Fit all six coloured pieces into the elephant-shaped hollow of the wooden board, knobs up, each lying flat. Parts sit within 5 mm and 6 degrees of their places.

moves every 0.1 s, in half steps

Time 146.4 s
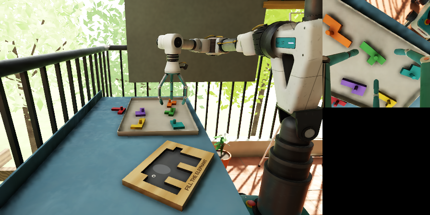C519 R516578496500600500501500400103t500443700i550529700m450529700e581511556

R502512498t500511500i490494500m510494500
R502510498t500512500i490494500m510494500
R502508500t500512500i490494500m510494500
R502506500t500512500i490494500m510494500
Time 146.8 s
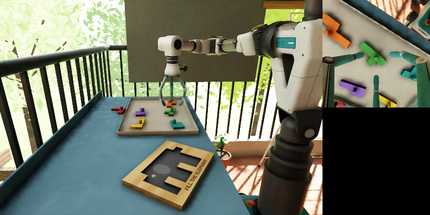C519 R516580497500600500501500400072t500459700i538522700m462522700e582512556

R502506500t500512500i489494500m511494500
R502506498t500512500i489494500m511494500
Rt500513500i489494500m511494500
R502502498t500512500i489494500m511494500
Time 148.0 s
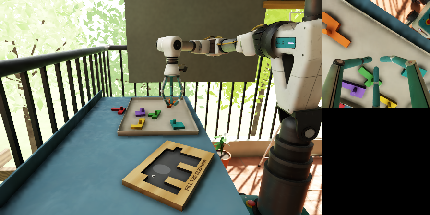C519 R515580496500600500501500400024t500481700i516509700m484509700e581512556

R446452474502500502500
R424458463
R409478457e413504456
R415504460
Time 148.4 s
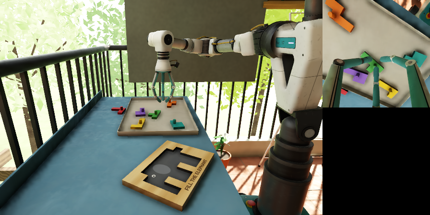C519 R502574491500600500501500400024t500481700i516509700m484509700e569513551

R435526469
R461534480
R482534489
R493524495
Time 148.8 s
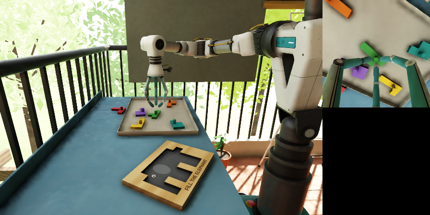C519 R495580487500600501501501400024t500481700i516509700m484509700e562515546

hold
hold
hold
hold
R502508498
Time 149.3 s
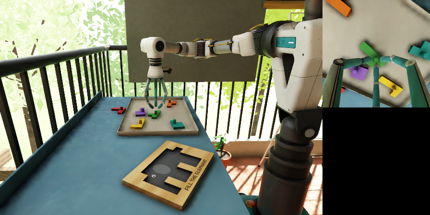C519 R495581487500600501501501400024t500481700i516509700m484509700e562516546

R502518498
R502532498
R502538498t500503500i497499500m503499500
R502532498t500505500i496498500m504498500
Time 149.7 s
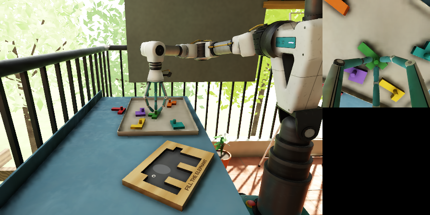C519 R495587487500600501501501400020t500483700i514508700m486508700e562517545

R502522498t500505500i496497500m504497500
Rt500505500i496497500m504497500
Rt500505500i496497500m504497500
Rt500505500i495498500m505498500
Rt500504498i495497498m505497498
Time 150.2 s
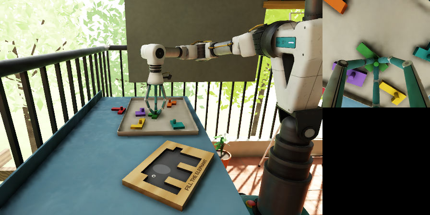C519 R495589487500600501501501400010t500489700i510506700m490506700e562518545

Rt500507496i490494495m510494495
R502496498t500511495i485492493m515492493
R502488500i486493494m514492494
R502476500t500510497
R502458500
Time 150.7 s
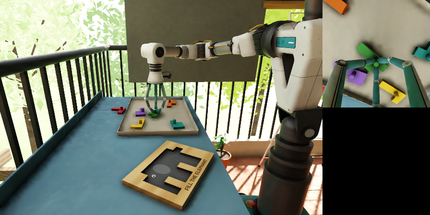C519 R495587488500600501501501400009t500489699i509505699m490505699e562518546

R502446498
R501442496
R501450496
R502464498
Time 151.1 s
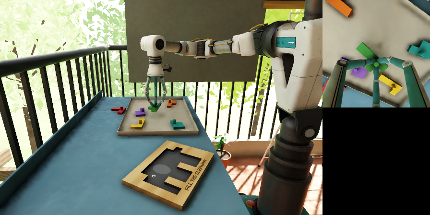C519 R495578487499600500501500400009t500489699i509505699m490505699e562515546

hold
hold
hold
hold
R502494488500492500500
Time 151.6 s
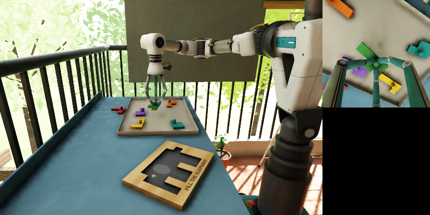C519 R495577488500600501501501400009t500489699i509505699m490505699e561515546

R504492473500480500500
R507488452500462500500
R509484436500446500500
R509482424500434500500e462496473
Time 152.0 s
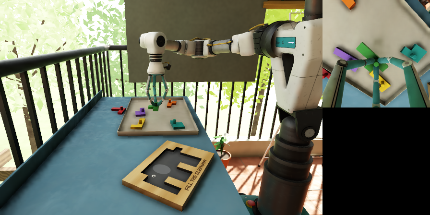C519 R496576480500600500524500403009t500489699i509505699m490505699e558515543

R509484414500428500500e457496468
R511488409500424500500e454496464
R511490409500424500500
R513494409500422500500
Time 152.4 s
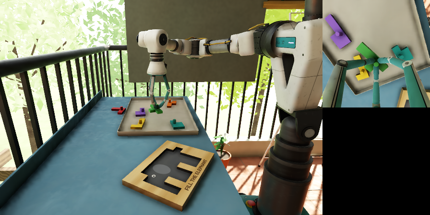C519 R497574466500600500562500422009t500489699i509505699m490505699e550514537

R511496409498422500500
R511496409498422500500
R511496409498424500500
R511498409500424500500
